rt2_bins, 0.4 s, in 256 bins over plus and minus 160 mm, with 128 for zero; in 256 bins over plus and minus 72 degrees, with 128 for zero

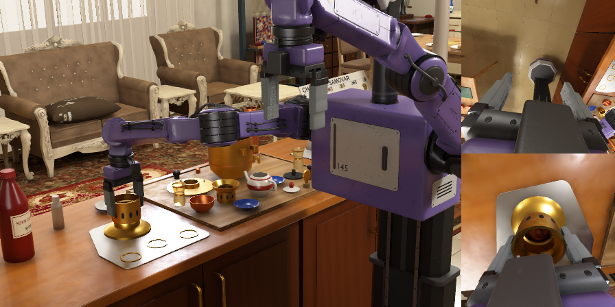R 434 -577 1009, 0 0 -100, -100 -2 0, 83. L 561 169 1409, 0 0 -100, 0 -100 0, 94. Base. Camera 1374 908 1684, -64 -71 -29, -73 68 -3

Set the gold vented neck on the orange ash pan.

0 128 128 120 128 128 128 43 128 128 128 128 128 128 0 128 128 128
